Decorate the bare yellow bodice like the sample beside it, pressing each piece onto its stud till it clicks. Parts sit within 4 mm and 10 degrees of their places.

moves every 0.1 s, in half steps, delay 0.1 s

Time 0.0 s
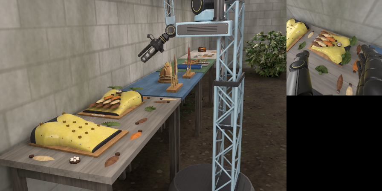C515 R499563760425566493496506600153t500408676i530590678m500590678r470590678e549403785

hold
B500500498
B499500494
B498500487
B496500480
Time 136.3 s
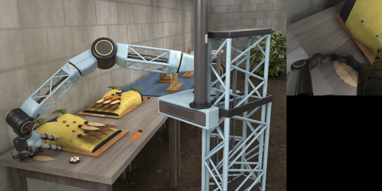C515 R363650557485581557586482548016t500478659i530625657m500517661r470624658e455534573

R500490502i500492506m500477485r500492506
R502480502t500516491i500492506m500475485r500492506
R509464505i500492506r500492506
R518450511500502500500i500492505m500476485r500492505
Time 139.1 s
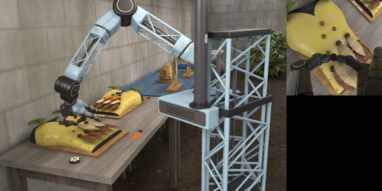C515 R410623590493581559592483535016t500478659i530622660m500517660r470617663e479486603

hold
hold
R487510508500496500500
R474520516500494500500
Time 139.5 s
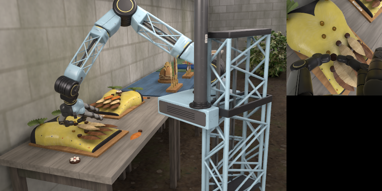C515 R410623590493581559592483535016t500478659i530623659m500517660r470625656e479486603

R474526518500494500500
R483524511
R493516505
R498514502
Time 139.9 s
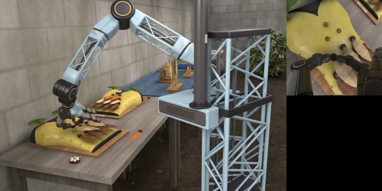C515 R405628593491581558591482538016t500478659i530623659m500517660r470625656e476491604

R502512500
R502508500
R500506500
R500506500
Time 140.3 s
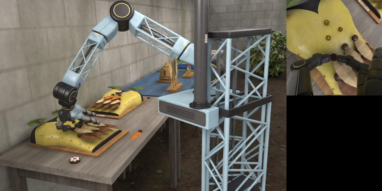C515 R405630593491581558591483538016t500478659i530623659m500517660r470625656e475492604

hold
hold
hold
R500504502
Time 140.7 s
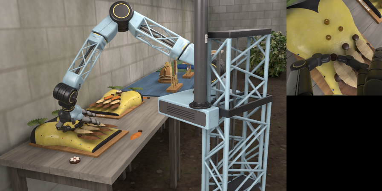C515 R405631593491581558591483538016t500478659i530623659m500517660r470625656e475493604

R500510500
R500512500
R500516500
R502520500
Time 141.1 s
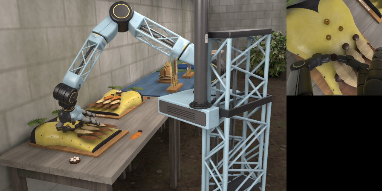C515 R405632593491581558591483538016t500478658i530623659m500517661r470625656e475493604

R502520502
R502520502
hold
R502510502i500505495m500478488r500501499
R502502502
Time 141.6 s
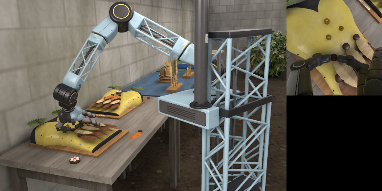C515 R405632593490581558591483538017t500478658i530623658m500518660r470625656e474494604

R502494502
R502488502
Ri500504496
hold
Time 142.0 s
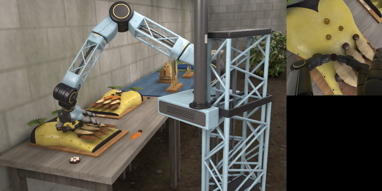C515 R405632593491581558591483538016t500478659i530624657m500517661r470626655e475493604

hold
Rt500508496i500501499m500489494
R500492502t500500499i500499501m500499500
Rt500499500m500501500
hold
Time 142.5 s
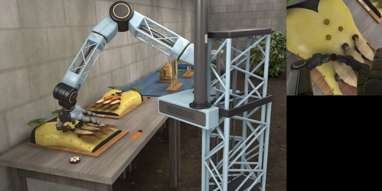C515 R405631593491581558591483538016t500478659i530624657m500516661r470626655e475493604

Rt500498500m500502500
R500498500m500502500
R500494500t500495500m500506500
R502488500t500493499m500509499r500499501
R504482499t500493499m500510499
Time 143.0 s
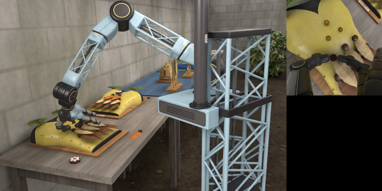C515 R405630593491581558591483538021t500475659i530624657m500519661r470626655e475492604

R508476501t500496499m500506499r500499502
R523476506500506500500
R541480514500512500500
R555484518498516498500
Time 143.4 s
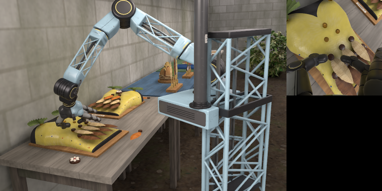C515 R408626594492581558591483537036t500470658i530624657m500528660r470626656e478488605

R566488522498520498500
R575492525498522498500
R579496524500522498500
R581498526500524498500
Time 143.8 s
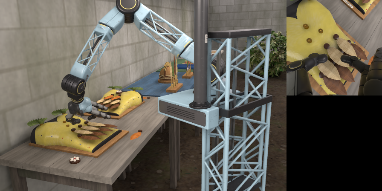C515 R422623598500581558596483524036t500469658i530624657m500528660r470625657e484482608

R581500526498524498500
R579500526498524498500
R579502526498524498500
R579504526498522498500
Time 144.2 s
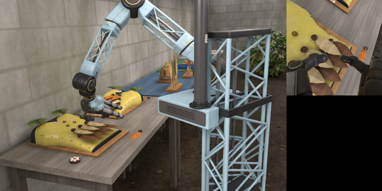C515 R439623604510582556598483508036t500469658i530624657m500528660r470625657e490477611

R581504526498522498500
R579506526500524498500
R579510526500524498500
R577516524498522498500
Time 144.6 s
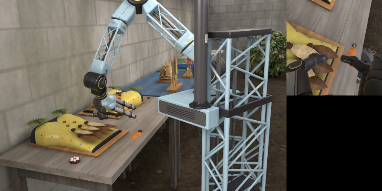C515 R457624609519583553598483491036t500469658i530624657m500528660r470625657e496472615

R577518526498522500500
R575524525498522500500
R572530523498522498500
R566532522498520498500
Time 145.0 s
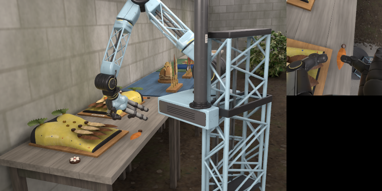C515 R474628614527583549595484475036t500469658i530624657m500528660r470625657e500470619

R560532521498518498500e502514528
R549528517500514500500e500514526
R538524512500510500500
R521512507500506500500
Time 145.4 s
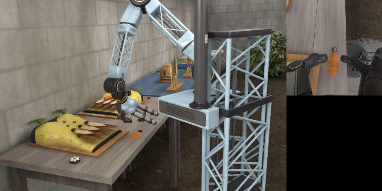C515 R487635618533584544591483463036t500469658i530624657m500528660r470625657e501473624

hold
R500500500
hold
R500504502
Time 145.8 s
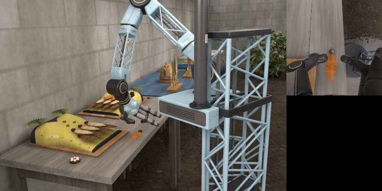C515 R490636619534584543590483461036t500469658i530624657m500528660r470625657e500473625

R511524517
R519548531
R514554526
R506544511
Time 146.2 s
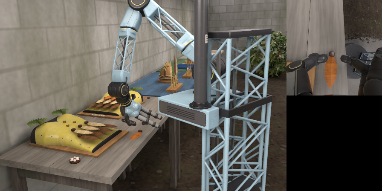C515 R492642623535584543590483461036t500469658i530624657m500528660r470625657e498477628

R502530502500500500500
R502522500
hold
hold
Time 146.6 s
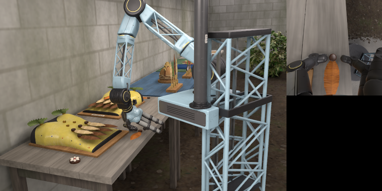C515 R493649624535584543590482461036t500469658i530624657m500528660r470625657e493484630

hold
R500502502t500503501m500498500
R500504500t500506501m500495500
Rm500495500
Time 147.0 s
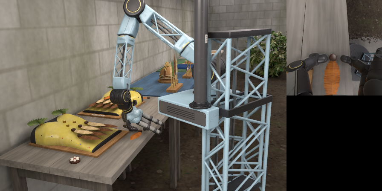C515 R492650624534584543590483461034t500471657i530624657m500527660r470625657e493484630

Rm500495500
Rm500495500
R502502502t500502500m500495500
Rt500502500m500495500
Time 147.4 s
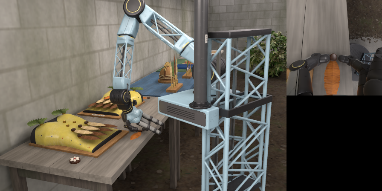C515 R492650624534584543590483461023t500475658i530624657m500521660r470625657e493484630

Rt500503500m500495500
Rt500503501m500495500
R502500500t500499500m500499499
R502492500t500502499i500499501m500495497r500498502
R500480500i500498502r500496503
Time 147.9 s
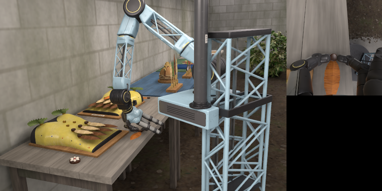C515 R492650624534584543590483461017t500477658i530624657m500517661r470625657e493484630

R490460498500494500500t500504499i500497503m500494498r500496503
R475446494500488500500t500504498i500496504r500495504
R453436487500478500500t500505498i500494505m500493497r500492506
R435432484500468500500t500506498i500494505m500491496
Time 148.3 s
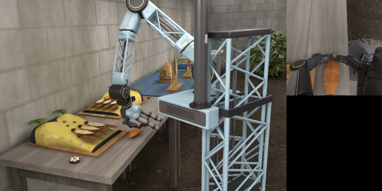C515 R490642623532584544592483465017t500477658i530621660m500517660r470620661e498477627

R428436481500464500500t500506497i500495504m500490495r500492506
R426446481500462500500t500507497m500489495r500492505
R425460483502462500500r500492505
R424472481502462500500t500508496m500488494
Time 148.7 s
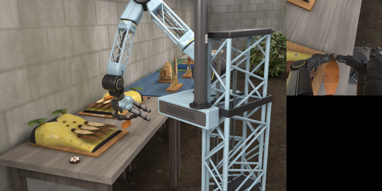C515 R475629620520584551598483490017t500477658i530615666m500517661r470611668e503468620

R424480481500462500500m500487493
R427484483500464500500t500509496m500486493r500500501
R425488483500464502500m500485492
R424492481500462502500t500510495
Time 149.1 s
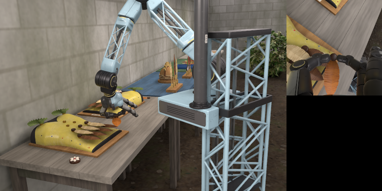C515 R458624616506584554597482517016t500477658i530614666m500517661r470606671e502467616

R424494481500462502500m500484491r500502498
R427494483500462502500
R425494483500462502500t500511494m500483490r500501499
R425496483500462502500i500499501m500482490r500497502e491510507
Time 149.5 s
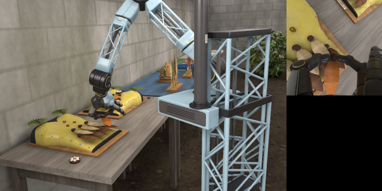C515 R441622613491584554588482543016t500477658i530614666m500517661r470608670e500469615

R424496481500462502500t500512493m500481489r500495503
R427496483500462502500
R424498481498462502500t500513493i500499501m500480488r500497501
R424500481498462502500i500498501m500479488r500497501
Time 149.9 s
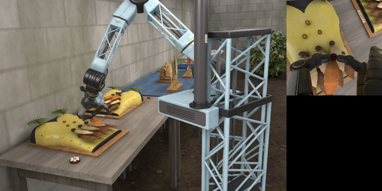C515 R424621609476583550573482566016t500477658i530613667m500517661r470604672e497471616

R425502483500462502500t500514492m500478487r500497502
R427504483500462502500i500499501r500497502
R435506486498466502500i500502499m500477486r500497502
R448506490498474502500
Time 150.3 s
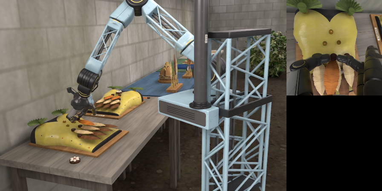C515 R407622604463583541551482584016t500477658i530607671m500517661r470601674e494475618

R471504494498484500500t500516491i500501499m500476485r500497501
hold
Rt500514491i500498501m500478486r500497501
R502500500500500502500t500511494i500495503m500483490r500496502
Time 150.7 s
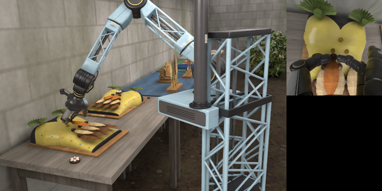C515 R399623603458584535540482590016t500477659i530608670m500517661r470597675e493477619

Rt500508496i500494504m500488494r500495502
Rr500497501
R498500502i500498501r500499500
R487506510500498500500i500502499m500488493r500502499
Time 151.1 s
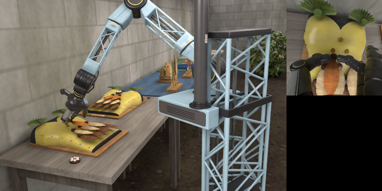C515 R400623603458583535540483590016t500477658i530603673m500517661r470592677e493477619

R476512516
R476514516500498500500
R481514509500496500500i500503498
R492512503
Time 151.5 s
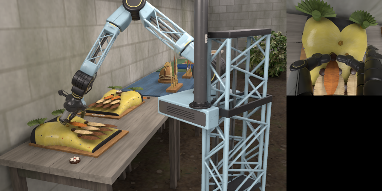C515 R396625605457584535539482590016t500477658i530605672m500517661r470594676e491480621

R498512502
R500510500
R500508500
R500508500
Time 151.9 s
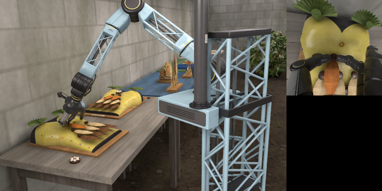C515 R395628606457584534538482591016t500477658i530606672m500517661r470594676e490482621

R500506500
hold
Rt500508495m500486492
Rt500510494m500484491
Rt500511494m500482490
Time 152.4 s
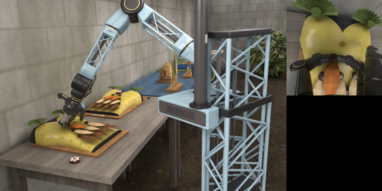C515 R394629606457584534538482591016t500478658i530606672m500517661r470594676e489483622

Rt500513492m500479487r500501500
R502506500t500515491m500477485
R502510500m500476484
R502514500
R502520500
R502522500
